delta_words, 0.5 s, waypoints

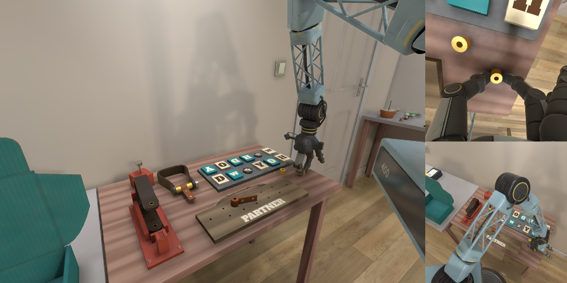R 397 472 802, 3 100 3, 76 -4 65, 19, tips 0 -22 176, 30 122 159, 0 21 179, -30 120 161. Camera 497, -1 38 93, 100 2 0

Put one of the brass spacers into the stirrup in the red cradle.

R left 12 up 26 near 9 ccw 5 close 16t500504499i500486510m500493498r500493505
